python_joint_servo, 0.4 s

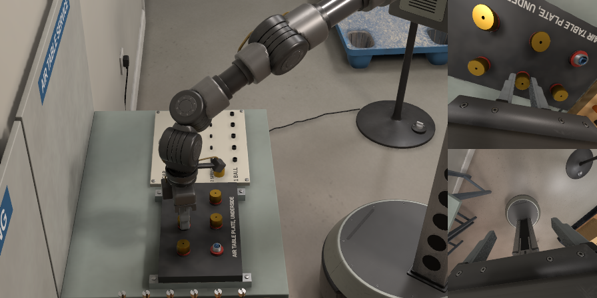R joints 122 10 -84 137 -73 29 -137, 310 -65 1236, 0 0 -100, 0 -100 0, 110. L joints 62 73 -131 26 -35 50 -60, 245 868 916, 0 0 -100, -72 69 0, 28. Torso joints 869. Camera -546 1775 2088, 47 -62 -63, -80 -60 1
right.servo_j([2.131, 0.173, -1.471, 2.387, -1.267, 0.508, -2.390])
right.gripper.move(0.110)
left.servo_j([1.081, 1.269, -2.291, 0.451, -0.610, 0.875, -1.041])
left.gripper.move(0.028)
torso.move(0.869)

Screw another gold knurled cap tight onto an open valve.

right.servo_j([2.132, 0.174, -1.470, 2.388, -1.267, 0.509, -2.388])
left.servo_j([1.082, 1.272, -2.283, 0.457, -0.619, 0.866, -1.973])
left.gripper.move(0.020)
